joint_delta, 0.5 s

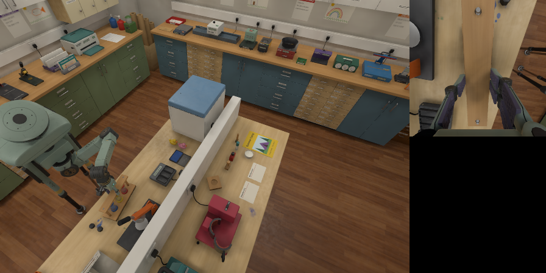R joints -62 113 67 108 61 103 25, 638 12 149, 0 0 -100, -98 -21 0, 47. Torso joints 588. Base. Camera 1410 -208 1384, -30 56 -77, 88 48 1

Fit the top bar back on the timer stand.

R500495506506505494498487 B500500500
